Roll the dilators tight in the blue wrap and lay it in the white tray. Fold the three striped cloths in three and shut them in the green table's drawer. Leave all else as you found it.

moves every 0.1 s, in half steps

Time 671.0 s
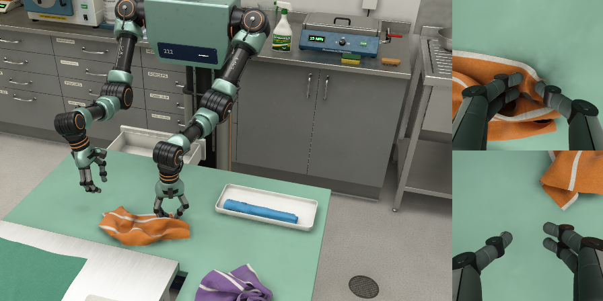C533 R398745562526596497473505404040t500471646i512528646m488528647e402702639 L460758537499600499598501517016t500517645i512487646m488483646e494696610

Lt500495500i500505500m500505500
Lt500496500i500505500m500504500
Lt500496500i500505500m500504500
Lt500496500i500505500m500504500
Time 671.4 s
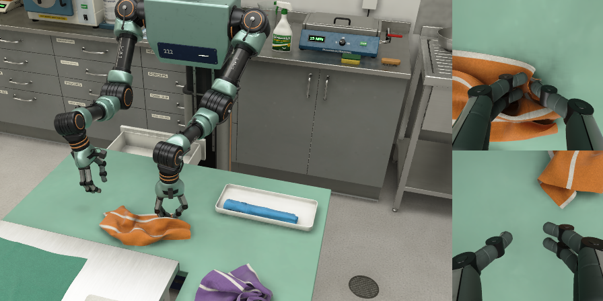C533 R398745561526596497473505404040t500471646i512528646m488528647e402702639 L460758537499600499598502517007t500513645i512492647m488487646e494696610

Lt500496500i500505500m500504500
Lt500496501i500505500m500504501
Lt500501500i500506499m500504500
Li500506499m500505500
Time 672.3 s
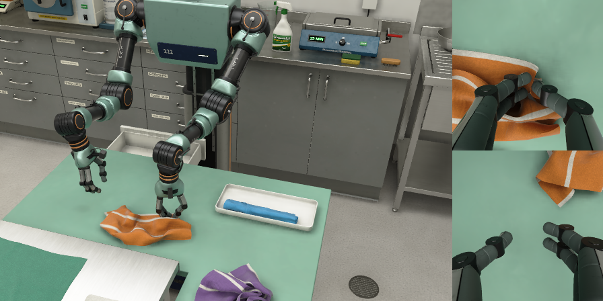C533 R398745561526596497473505404040t500471646i512528646m488528647e402702639 L459757537498600499598502517002t500514646i512497647m488493647e494697611

Lt500488495i500510496m500508496
Lt500478489i500517491m500516491
Lt500472485i500522488m500521489
Lm500519490
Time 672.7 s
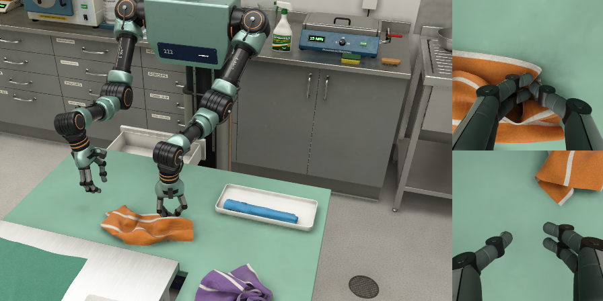C533 R398744561526596497473505404040t500471646i512528646m488528647e402702639 L459758537499600499598502517000t500510645i512499646m488497645e494697611

Lt500476486
L503506503
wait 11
L503506503500498500500
L503506503500496500500
L504506505502494499500
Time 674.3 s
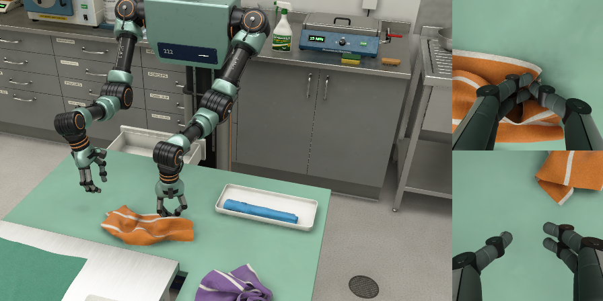C533 R398744561526596497473505404040t500471646i512528646m488528647e402702639 L459758537499600498598502519000t500510644i512499646m488497645e494697611

L503506503502492499500
L503506503502486499500
L504506505500484500500
L504506505501482502500
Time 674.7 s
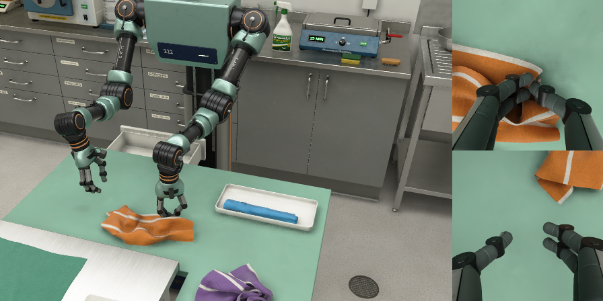C533 R398745561526596497473505404040t500471646i512528646m488528647e402702639 L459758537499600499597501526000t500510644i512499646m488497645e494697611

L504506505503480501500
L503506503502478499500
L503506503502478499500
L504506505502480499500
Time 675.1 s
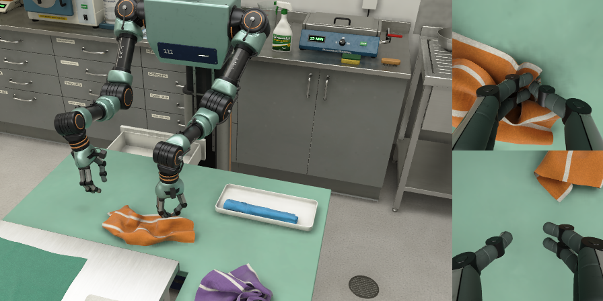C533 R398744561526596497473505404040t500471646i512528646m488528647e402702639 L459758537498600499591502541000t500510644i512499646m488497645e494696610

L504504505502480499500
L504504505500480500500
L504504505500478500500
L504504505502478499500
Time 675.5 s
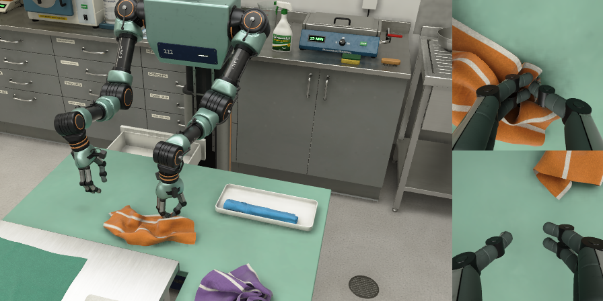C533 R398745561526596497473505404040t500471646i512528646m488528647e402702639 L460758537499600498585502552000t500510644i512499646m488497645e494697611

L503504503502480499500
L503504503502480499500
L503502503500480500500
L502502506501480502500
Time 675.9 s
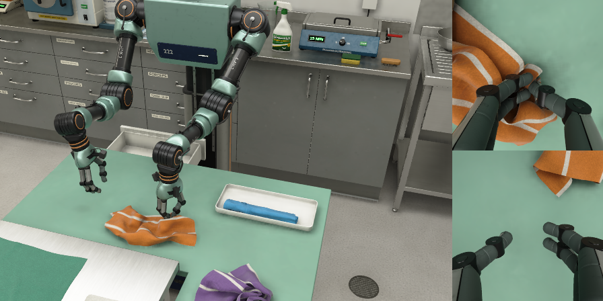C533 R398745561526596497473505404040t500471646i512528646m488528647e402702639 L460758537499600498576502566000t500510644i512499646m488497645e494697611

L502502506501480502500
L504502505502478499500
L503502503502478499500
L501500504500480500500
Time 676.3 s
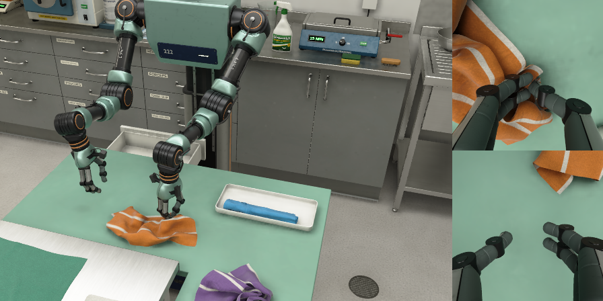C533 R398745561526596497473505404040t500471646i512528646m488528647e402702639 L460758537499600499565502576000t500510644i512499646m488497645e494697611

L501500504500480500500
L501500504502480499500
L501500504503478501500
L503498503501478502500t500477487
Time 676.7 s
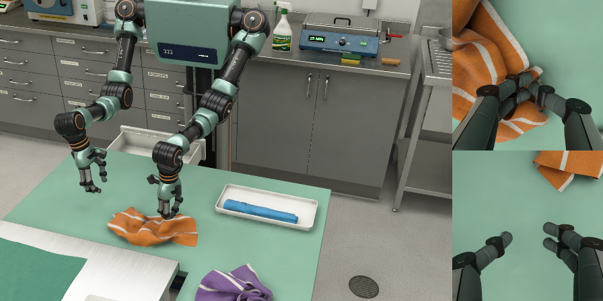C533 R398745561526596497473505404040t500471646i512528646m488528647e402702639 L460758537499600499553501585000t500510644i512499646m488497645e494696610

L503498503500480500500
L503498503500480500500
L501498504500480500500
L501498504500480500500
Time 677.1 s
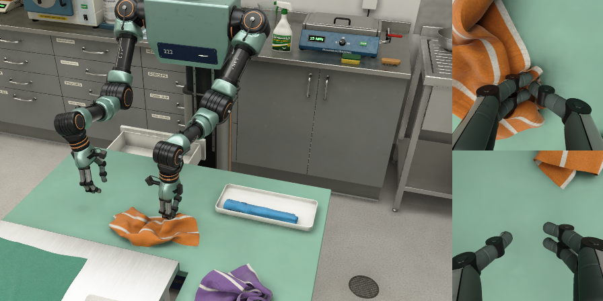C533 R398745561526596497473505404040t500471646i512528646m488528647e402702639 L460757537499600499540501592000t500510644i512499647m488497645e494697611

L501496502500480500500
L501496502500480500500
L501496502500480500500
L501496502500480500500
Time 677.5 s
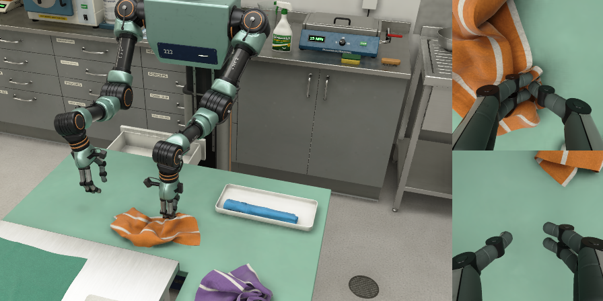C533 R398745561526596497473505404040t500471646i512528646m488528647e402702639 L460757537500600499528501596000t500509644i512499647m488497645e493697611

L501496502500480500500
L501496502500480500500
L501496504500480500500
L501494504500480500500
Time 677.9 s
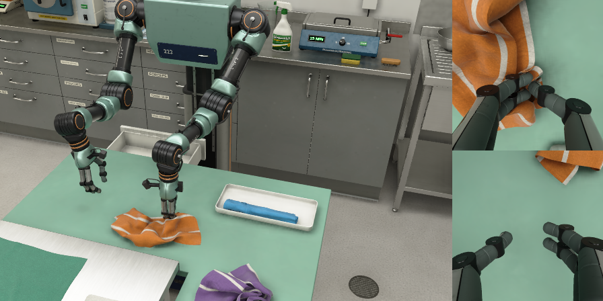C533 R398745561526596497473505404040t500471646i512528646m488528647e402702639 L460757537500600499511501599000t500509644i512499647m488498645e493696611

L501494502501480502500
L503496501499480503500
L503496501500480500500
L503496503500480500500
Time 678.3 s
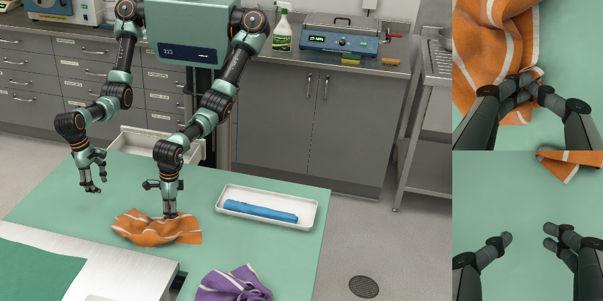C533 R398745561526596497473505404040t500471646i512528646m488528647e402702639 L460756537499600499496501600000t500509644i512499647m488498645e493697611

L501494502500480500500
L501496504500480500500
L501496502500480500500
L501496502500480500500
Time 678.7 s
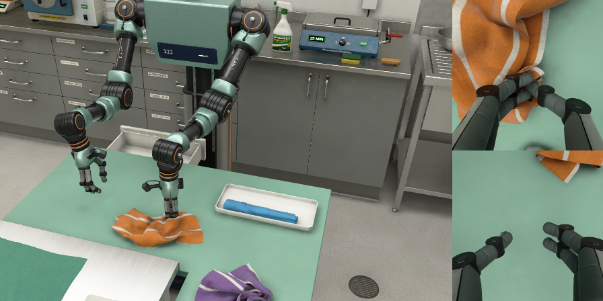C533 R398745561526596497473505404040t500471646i512528646m488528647e402702639 L460756537499600499482501598000t500509644i512499647m488498645e493697611

L501494502500480500500
L501494504500480500500
L501496502500480500500
L501496502500480500500
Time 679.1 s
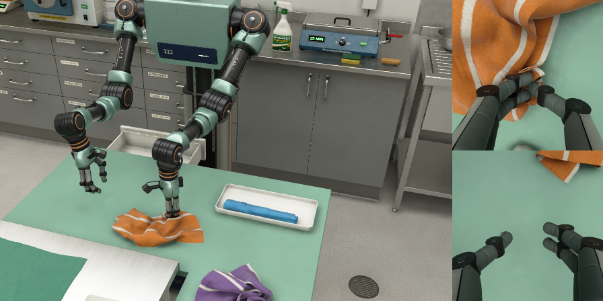C533 R398745561526596497473505404040t500471646i512528646m488528647e402702639 L460755537500600499469501595000t500509644i512499647m488498645e493696611

L503494501500480500500
L503494503500480500500
L501496502500480500500
L501496502500480500500
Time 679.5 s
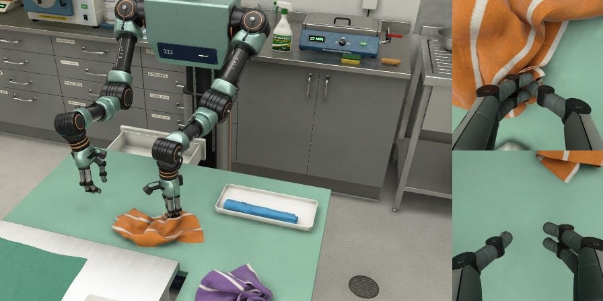C533 R398745561526596497473505404040t500471646i512528646m488528647e402702639 L460754537500600500455500589000t500509644i512499647m488498645e493696611

L501494502500480500500
L501494502498480501500
L501494502498480501500
L501496504500480500500
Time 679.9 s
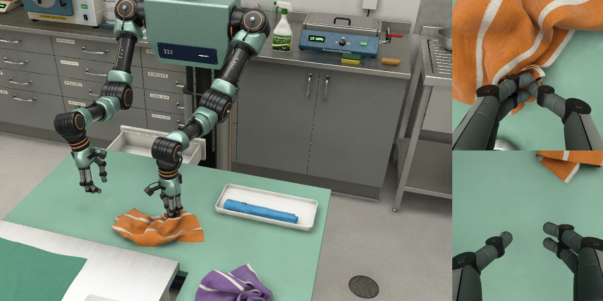C533 R398745561526596497473505404040t500471646i512528646m488528647e402702639 L460754537500600499441501581000t500509644i512499647m488498645e493696611

L503496503500480500500
L503494503500480500500
L501494504500480500500
L501494502500480500500
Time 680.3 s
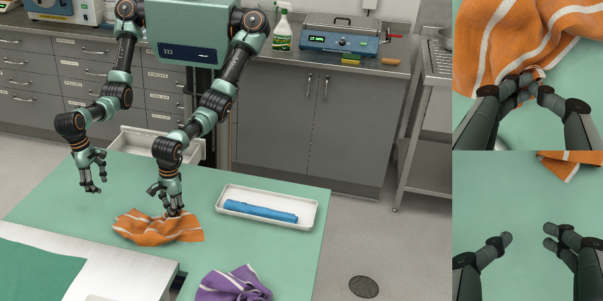C533 R398745561526596497473505404040t500471646i512528646m488528647e402702639 L460753537500600499430501571000t500509644i512499647m488498645e493696611

L501496502500480500500
L503496501500480500500
L503494501500480500500
L501494502500480500500
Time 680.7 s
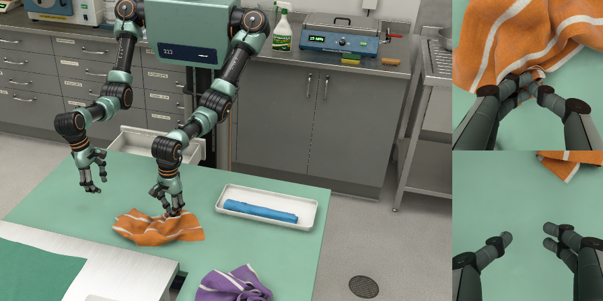C533 R398745561526596497473505404040t500471646i512528646m488528647e402702639 L460753537500600499420501560000t500509644i512499647m488498645e493696611

L501494502501480502500
L501494504501480502500
L503494501500480500500
L501496502500480500500
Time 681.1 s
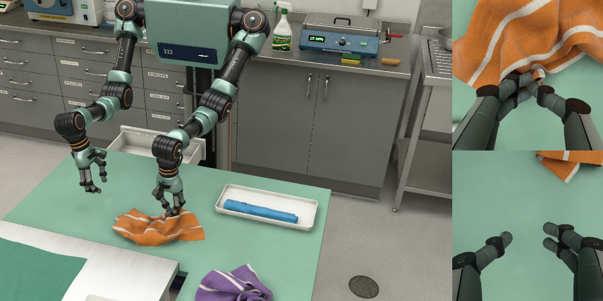C533 R398745561526596497473505404040t500471646i512528646m488528647e402702639 L460752537500600500412500547000t500509644i512499647m488498645e493696611

L501494502500482500500
L501496504500488500500
hold
hold
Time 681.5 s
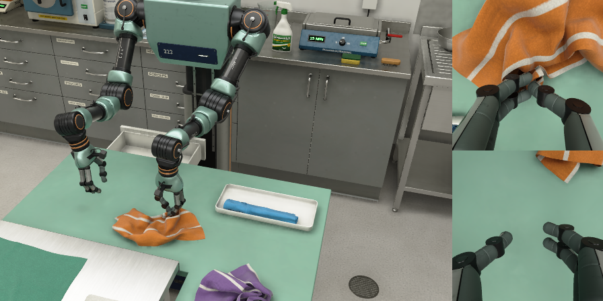C533 R398745561526596497473505404040t500471646i512528646m488528647e402702639 L460752537500600500408500539000t500509644i512499647m488498645e493696611

hold
L501496502498502501500
L501494502498504501500
L501494502498510501500
L501494504496516501500
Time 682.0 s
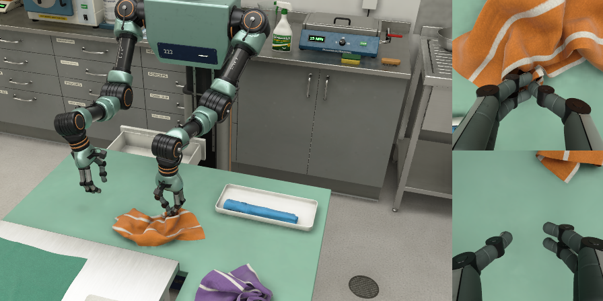C533 R398745561526596497473505404040t500471646i512528646m488528647e402702639 L460751537500600499409500541000t500509644i512499647m488498645e493696611

L501494504496520501500
L503494503496520501500
L503494501496520501500
L503494501496520501500
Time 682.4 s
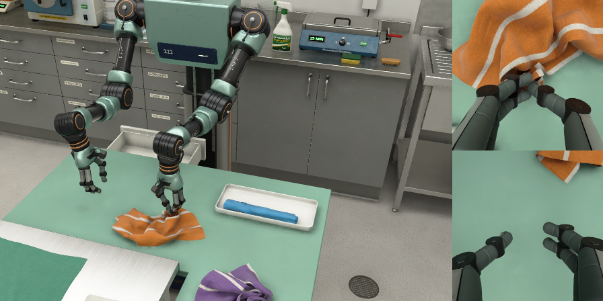C533 R398745561526596497473505404040t500471646i512528646m488528647e402702639 L460750537498600496417501555000t500509644i512499647m488498645e493698613

L501494504496520501500
L501494504496520501500
L501494504496518501500
L501492502497520503500
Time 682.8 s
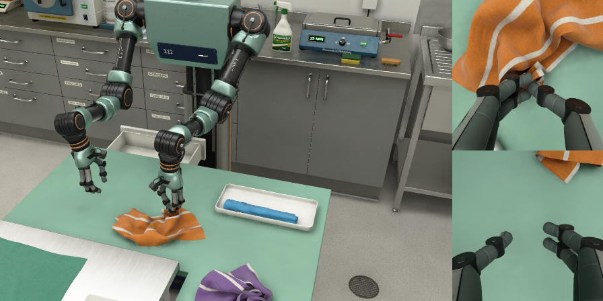C533 R398745561526596497473505404040t500471646i512528646m488528647e402702639 L460749538497600494425502566000t500509644i512499647m488498645e493699614

L501492502497520503500
L503494501496520501500
L501494502496520501500
L501492502496520501500
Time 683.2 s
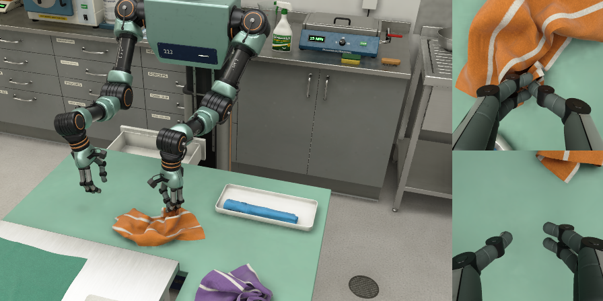C533 R398745561526596497473505404040t500471646i512528646m488528647e402702639 L460748537494600492435502576000t500509644i512499647m488498645e493700615

L501492502496520501500
L501492502496520501500
L501492504496518501500
L501492504496518501500
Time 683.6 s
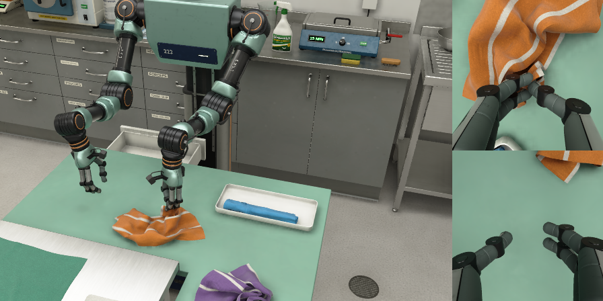C533 R398745561526596497473505404040t500471646i512528646m488528647e402702639 L459747537492599490447504585000t500509644i512499647m488498645e494701616

L499492503498520501500
L499492503498520501500
L501490502496520501500
L503492503497520503500
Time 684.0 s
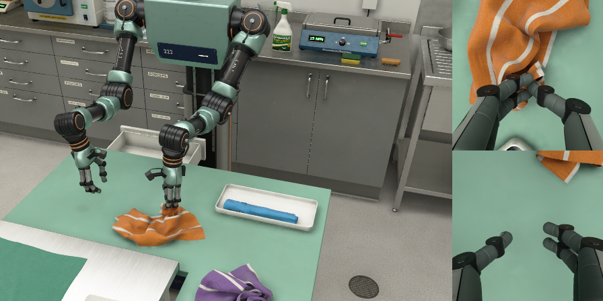C533 R398745561526596497473505404040t500471646i512528646m488528647e402702639 L459746538490599490461506592000t500509644i512500647m488498645e494702617

L501492502497520503500
L501492502496520501500
L501490502496518501500
L499490503496518501500
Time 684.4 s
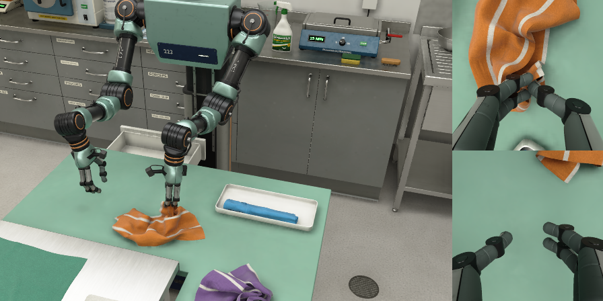C533 R398745561526596497473505404040t500471646i512528646m488528647e402702639 L459744538487599489474507596000t500509644i512500646m488498645e495702617

L499490503496520501500
L499490503496520501500
L501490502496520501500
L501490502496520501500
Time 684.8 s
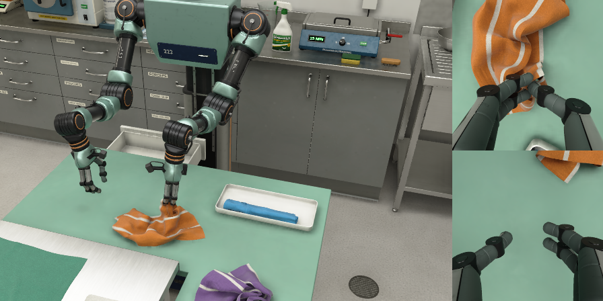C533 R398745561526596497473505404040t500471646i512528646m488528647e402702639 L458743538485598488486510599000t500509644i512500646m488498645e495703618

L501492504497520503500
L501492504497520503500
L501490502496520501500
L501490502496520501500
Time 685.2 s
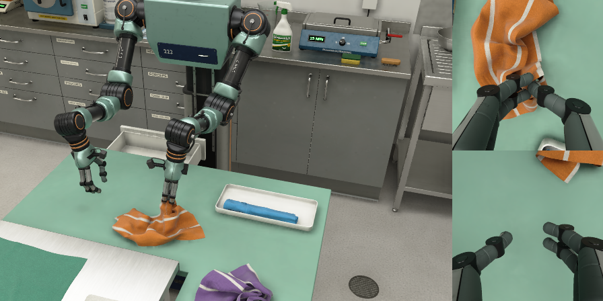C533 R398745561526596497473505404040t500471646i512528646m488528647e402702639 L458741538482598488501512599000t500509644i512500646m488498645e496703618

L501490502496518501500
L501490502498518501500
L499490503498520501500
L499490503496520501500
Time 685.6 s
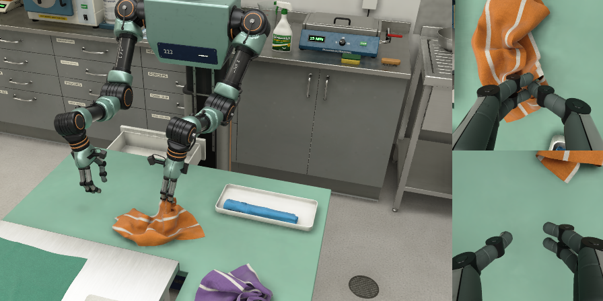C533 R398745561526596497473505404040t500471646i512528646m488528647e402702639 L458739538480597489515514598000t500509644i512500646m488498645e496703617

L501490502496520501500
L501488502496520501500
L500488500497520503500
L499488503497520503500
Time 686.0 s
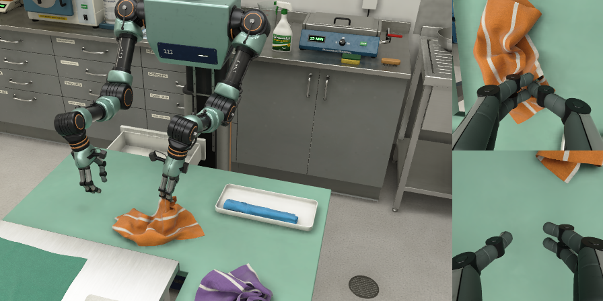C533 R398745561526596497473505404040t500471646i512528646m488528647e402702639 L458737538477597490530517594000t500509644i512500646m488498645e497703616

L499488503496520501500
L499488503496520501500
L501490502496520501500
L501490502496520501500
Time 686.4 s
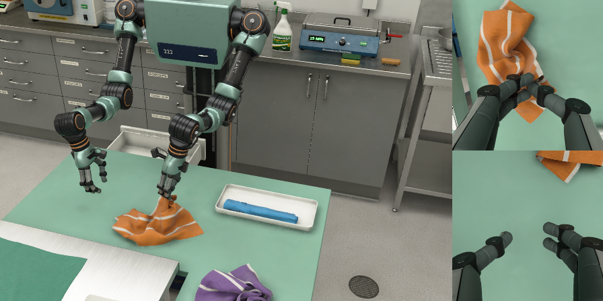C533 R398745561526596497473505404040t500471646i512528646m488528647e402702639 L457736538474596491542520589000t500509644i512500646m488498645e498703615

L499488503496520501500
L499488503496518501500
L501490502496518501500
L501490502497520503500
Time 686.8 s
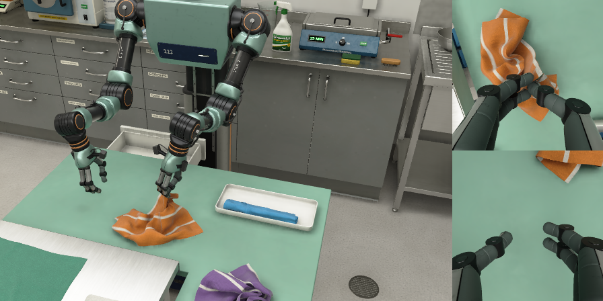C533 R398745561526596497473505404040t500471646i512528646m488528647e402702639 L457734538472596492555523580000t500508644i512500646m488498645e498702614

L501488502497520503500
L501488502496520501500
L499488503496520501500
L499488503496520501500
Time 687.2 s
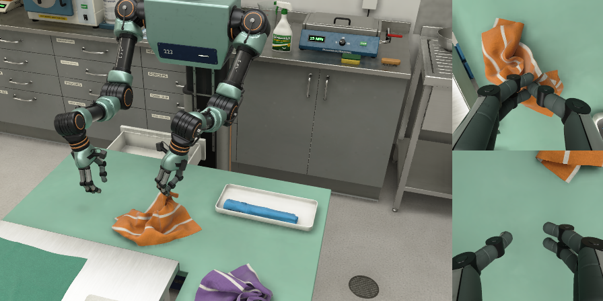C533 R398745561526596497473505404040t500471646i512528646m488528647e402702639 L457732538470595494566525570000t500508644i512500646m488498645e499701613

L499488503496520501500
L499488503496520501500
L499490503498520501500
L499488503496520501500
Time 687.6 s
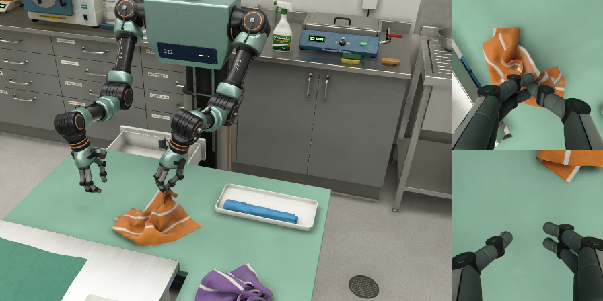C533 R398745561526596497473505404040t500471646i512528646m488528647e402702639 L456730538468595496574527561000t500508644i512501646m488498645e499700612

L499488503496520501500
L501488502496518501500
L501488502497520503500
L499488503497520503500
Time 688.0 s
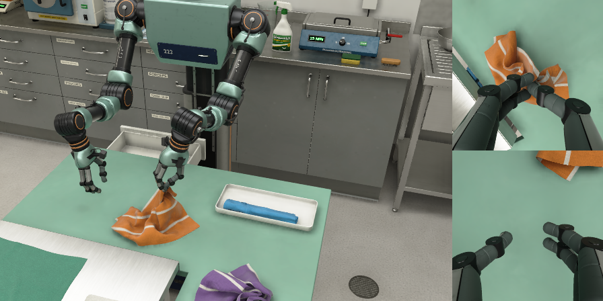C533 R398745561526596497473505404040t500471646i512528646m488528647e402702639 L456727538467594498583530547000t500508644i512501646m488498645e499699610

L499488503496518501500
L499490503498516501500
L501490502498514501500
L501492502498510501500
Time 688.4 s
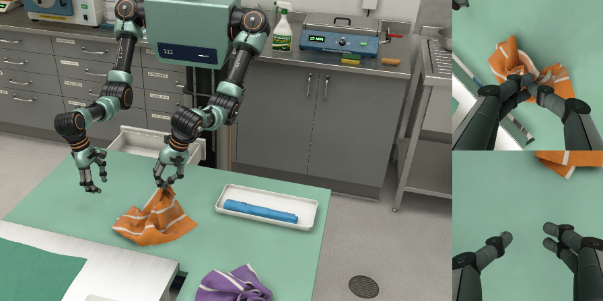C533 R398745561526596497473505404040t500471646i512528646m488528647e402702639 L455726538466594501588531536000t500508644i512501646m488498645e499698609

L501494502498508501500
hold
hold
hold
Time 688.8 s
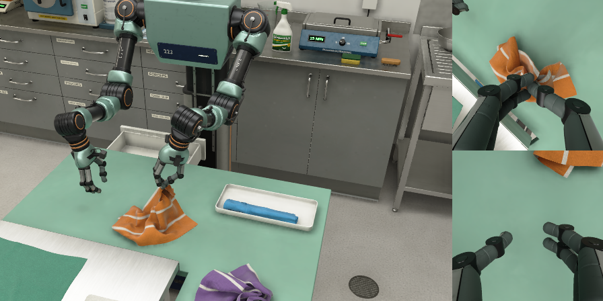C533 R398745561526596497473505404040t500471646i512528646m488528647e402702639 L455725538466594501589532533000t500508644i512501646m488498645e499698608

hold
hold
L501494502
L499488503499500504500
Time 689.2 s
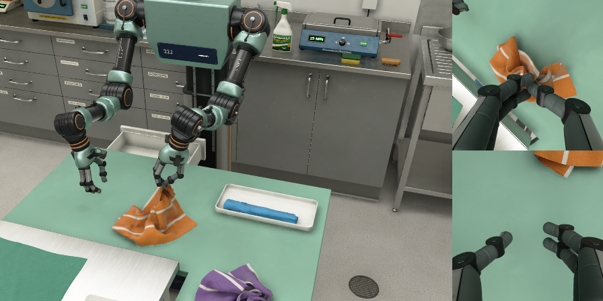C533 R398745561526596497473505404040t500471646i512528646m488528647e402702639 L455725538466594501589532533000t500508644i512501646m488498645e499698608

L496480501500500506500
L496474501500498508500
L494462500502496512500
L492454500501496516500
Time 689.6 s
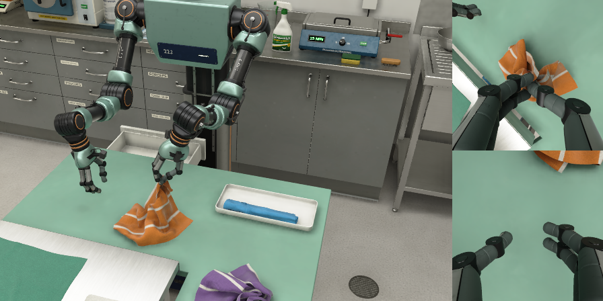C533 R398745561526596497473505404040t500471646i512528646m488528647e402702639 L454720538460592501586537535000t500508644i512501646m488498645e500697607

L491446499502496520500
L492444500502496520500
L492442500502494520500
L492442500502494520500
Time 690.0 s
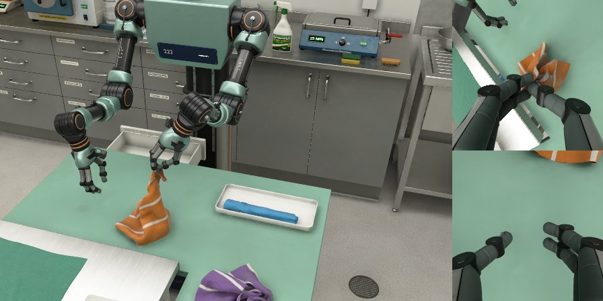C533 R398745561526596497473505404040t500471646i512528646m488528647e402702639 L452708537447585501579548538000t500508644i512501646m488498645e503696605

L492440500503494522500
L494442500503496522500
L494444500502496520500
L496442499504496520500
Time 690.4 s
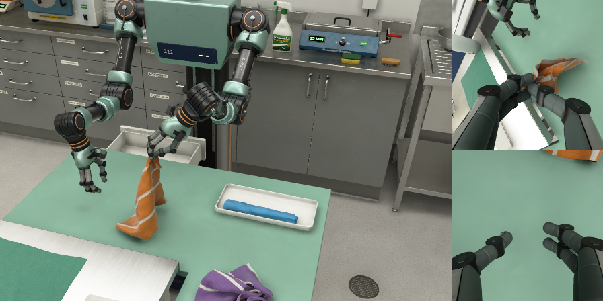C533 R398745561526596497473505404040t500471646i512528646m488528647e402702639 L450698537436577500570558541000t500508644i512501646m488498645e506694602

L494442502506498519500
L496442501506498519500
L496444501506498519500
L496442501504498520500
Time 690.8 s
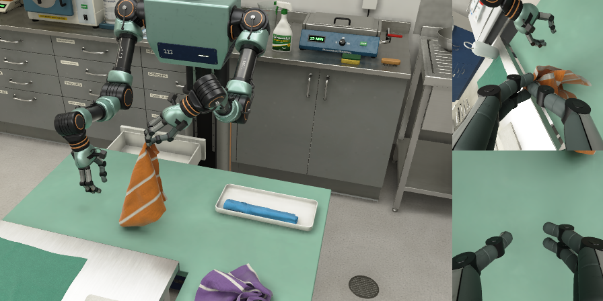C533 R398745561526596497473505404040t500471646i512528646m488528647e402702639 L448684536425566502560566546000t500508644i512501646m488498645e509691598

L496444501504498518500
L496452501505498515500
L498458501504500513500
L499468503504500511500
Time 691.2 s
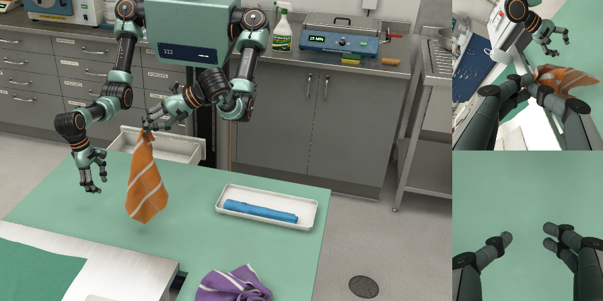C533 R398745561526596497473505404040t500471646i512528646m488528647e402702639 L447674536418557503551571548000t500508644i512501646m488498645e512689596

L501478502502500508500
L501484502502500506500
hold
L499496504
